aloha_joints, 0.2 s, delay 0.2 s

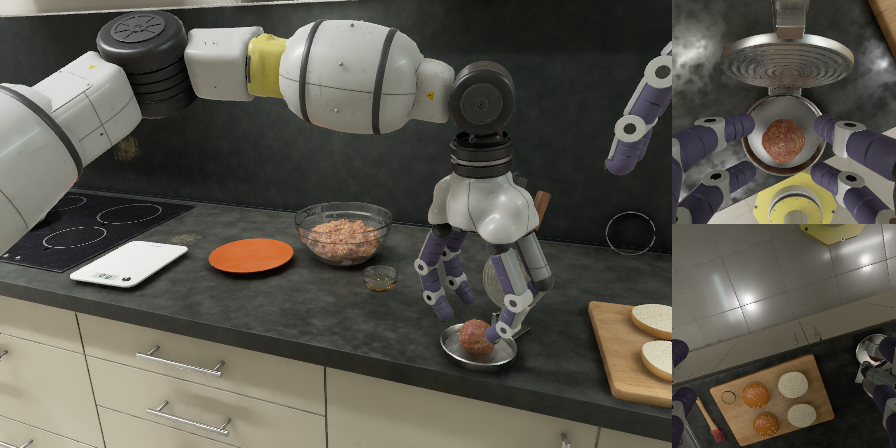R joints 140 15 -126 61 -40 100 113, 749 -215 378, 0 0 -100, -20 98 0, 202, tips 29 -117 235, 29 116 235, -29 116 235, -29 -116 235. L joints 119 16 -113 80 -66 78 -33, 798 96 79, 12 0 -99, 0 -100 0, 63, tips 30 44 235, 29 -44 235, -29 -45 235, -29 44 234. Torso joints 517. Camera 167 -294 487, 61 72 -34, 76 -65 -2
[2.071, 0.285, -1.974, 1.389, -1.152, 1.366, -0.580, 0.31, 0.030, 0.044, 0.235, 0.029, -0.044, 0.235, -0.029, -0.045, 0.235, -0.029, 0.044, 0.234, 2.451, 0.257, -2.196, 1.059, -0.698, 1.747, 1.971, 1.00, 0.029, -0.117, 0.235, 0.029, 0.116, 0.235, -0.029, 0.116, 0.235, -0.029, -0.116, 0.235, 0.517]

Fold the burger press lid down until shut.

[2.154, 0.285, -1.953, 1.380, -1.221, 1.350, -0.569, 0.32, 0.030, 0.044, 0.235, 0.029, -0.044, 0.235, -0.029, -0.045, 0.235, -0.029, 0.044, 0.234, 2.451, 0.258, -2.196, 1.060, -0.699, 1.746, 1.971, 1.00, 0.029, -0.117, 0.235, 0.029, 0.116, 0.235, -0.029, 0.116, 0.235, -0.029, -0.116, 0.235, 0.517]
